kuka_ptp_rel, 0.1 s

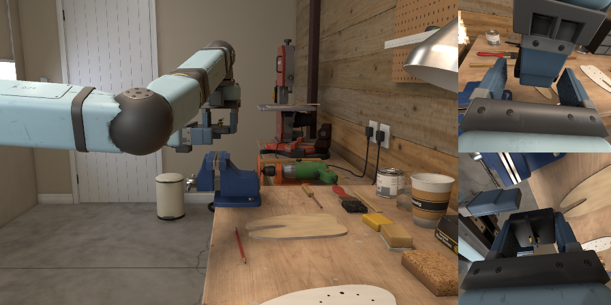R joints 81 46 -65 81 80 -107 -3, 688 -396 218, 0 -1 -100, 56 -83 1, 55. L joints 71 -18 -79 54 -13 -14 78, 676 -378 203, 56 -83 0, -83 -56 0, 78. Torso joints 278. Camera 32 -1099 341, 69 70 -19, 72 -70 -1

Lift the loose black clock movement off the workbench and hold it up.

R: PTP_REL {A1 0.02, A2 -0.05, A3 -0.02, A4 -0.03, A5 -0.02, A6 -0.02, A7 0.02}
R: GRIP(44.8)
L: PTP_REL {A1 0.01, A2 -0.88, A3 0.46, A4 -1.66, A5 -0.36, A6 0.83, A7 -0.06}
